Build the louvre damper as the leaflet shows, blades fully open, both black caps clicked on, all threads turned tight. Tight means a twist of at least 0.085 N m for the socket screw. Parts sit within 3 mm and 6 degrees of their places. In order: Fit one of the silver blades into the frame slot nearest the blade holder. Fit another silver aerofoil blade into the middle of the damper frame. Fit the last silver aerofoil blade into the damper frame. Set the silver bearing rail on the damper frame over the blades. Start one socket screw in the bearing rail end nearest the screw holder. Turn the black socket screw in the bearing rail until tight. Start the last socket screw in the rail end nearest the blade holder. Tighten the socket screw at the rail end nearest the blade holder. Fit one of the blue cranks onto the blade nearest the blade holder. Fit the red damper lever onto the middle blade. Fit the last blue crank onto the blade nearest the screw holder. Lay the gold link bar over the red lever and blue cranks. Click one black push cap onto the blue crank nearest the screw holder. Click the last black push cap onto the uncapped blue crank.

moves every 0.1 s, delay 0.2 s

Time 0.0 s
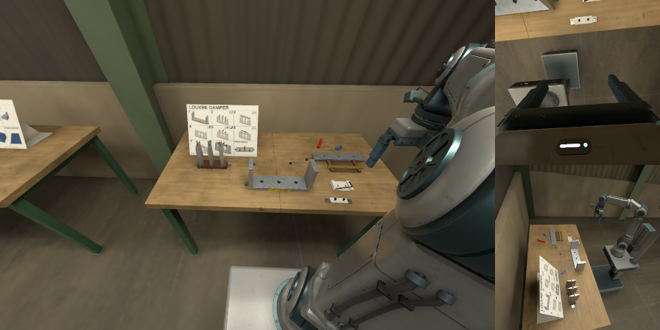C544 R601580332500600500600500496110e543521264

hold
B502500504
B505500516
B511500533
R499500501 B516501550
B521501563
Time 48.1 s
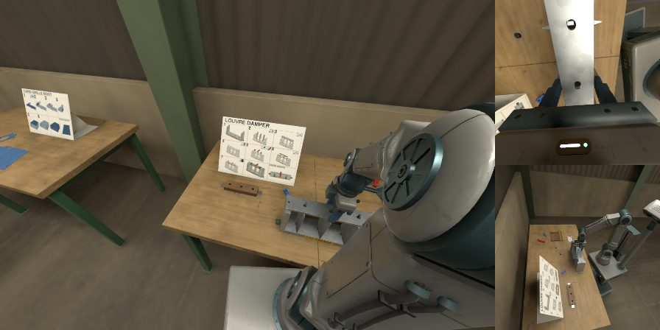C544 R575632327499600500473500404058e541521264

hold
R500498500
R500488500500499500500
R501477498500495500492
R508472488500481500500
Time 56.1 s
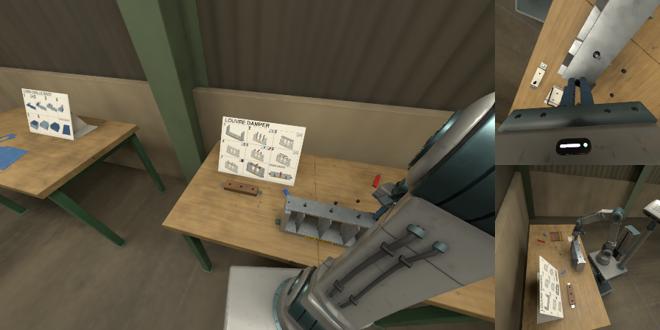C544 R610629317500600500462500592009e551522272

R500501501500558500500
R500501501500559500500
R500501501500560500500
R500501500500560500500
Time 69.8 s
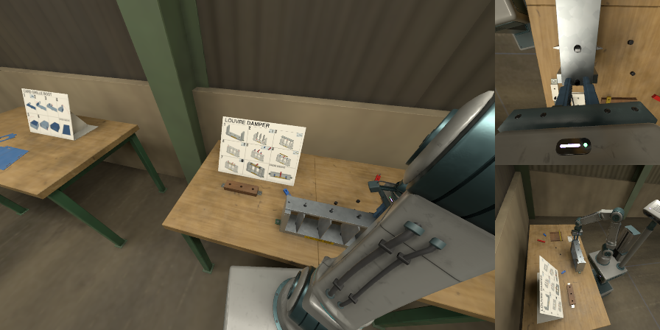C544 R611629317500600500506500600020e551522272

R500500500500493500500
hold
R500499500500500500480
R500500500
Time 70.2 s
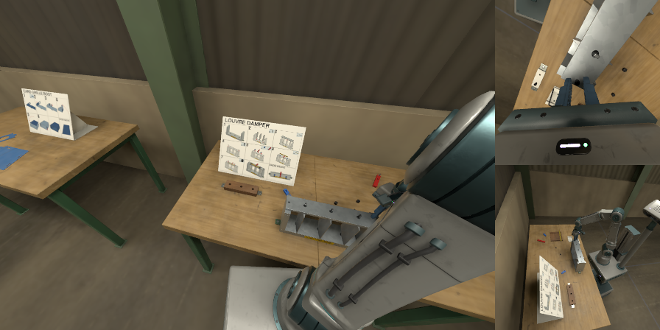C544 R610629317500600500465500593020e551522272

hold
hold
R500500500500513500500
R500500500500534500500
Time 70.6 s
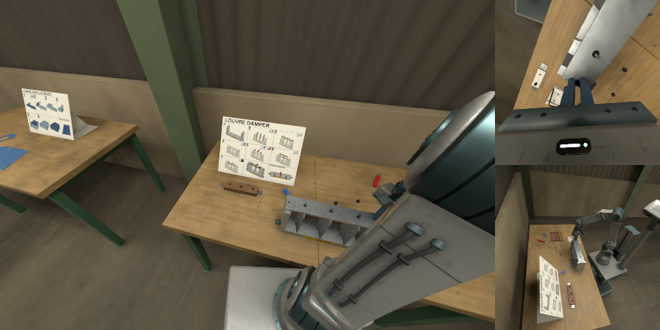C544 R610629317500600500464500593009e551522272

R500500500500551500500
R500500500500558500500
R500500500500559500500
R500500500500559500500
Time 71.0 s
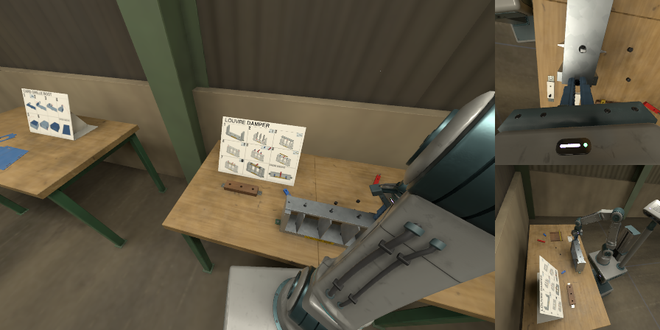C544 R611629317500600500514500599009e551522272

R500500500500559500500
R500500500500558500500
R500500500500558500500
R500500500500559500500
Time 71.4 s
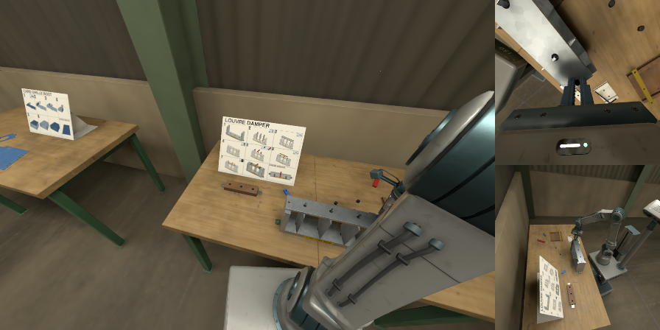C544 R611629317500600501582500557009e551522272

R500500500500559501500
R500500500500559501500
R500500500500559500500
R500500500500559500500
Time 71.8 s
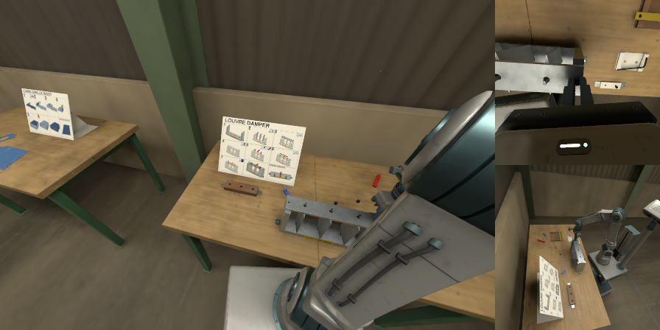C544 R611629317500600500598500479009e551522272

R500500500500558500500
R500500500500558501500
R500499500500559500500
R500499500500559500500
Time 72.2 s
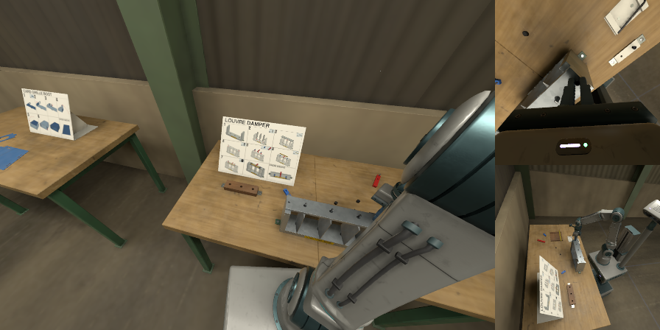C544 R611629317500600500551500414009e551522272

R500499500500559500500
R500499500500559500500
R500499500500559500500
R500499500500558500500
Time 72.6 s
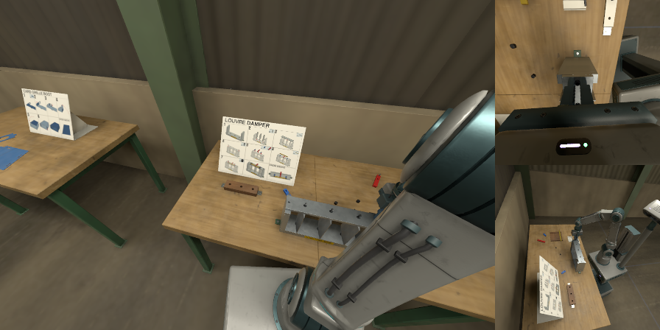C544 R611629317500600500471500404009e551522273

R500499500500558500500
R500499500500559500500
R500499500500559500500
R500499500500559500500
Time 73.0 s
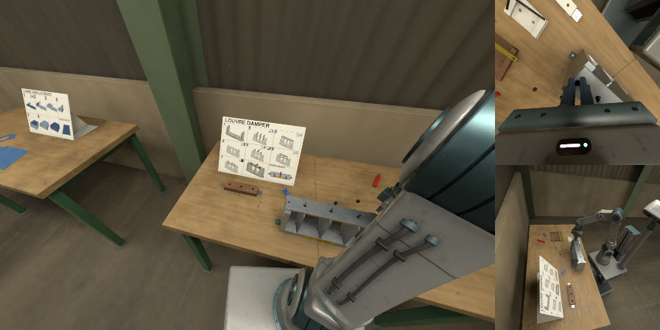C544 R611629317500600500410500456009e551522273

R500499500500559500500
R500499500500559500500
R500499500500546500500
R500499500500524500500
